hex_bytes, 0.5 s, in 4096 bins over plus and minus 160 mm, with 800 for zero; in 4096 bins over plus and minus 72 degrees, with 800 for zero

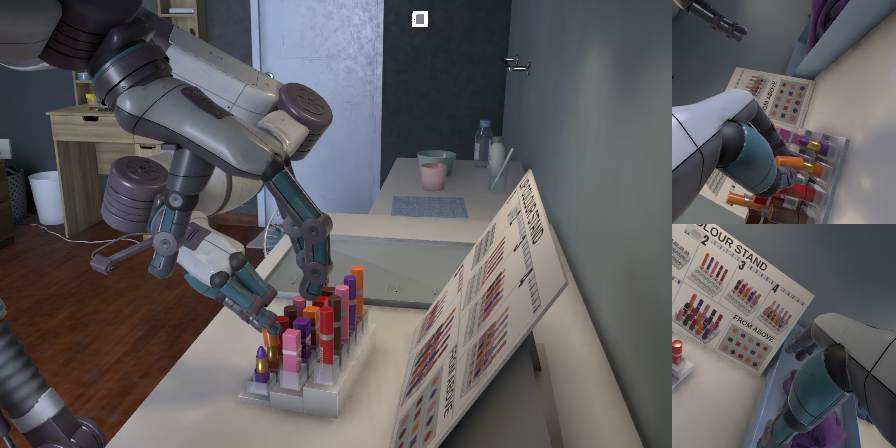R -88 209 550, 0 100 0, 97 0 -23, 119, tips 21 -14 152, 30 130 154, 6 130 155. L -92 377 789, 61 79 7, -51 33 80, 4, tips 22 -40 153, 24 -74 155, 9 -56 78. Base. Camera 462, 0 30 96, 100 0 0

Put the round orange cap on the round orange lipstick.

8008008008008008000008008008008008008008008008008357CA83D7037DD8B3FFF800800800800800800800800800800800800
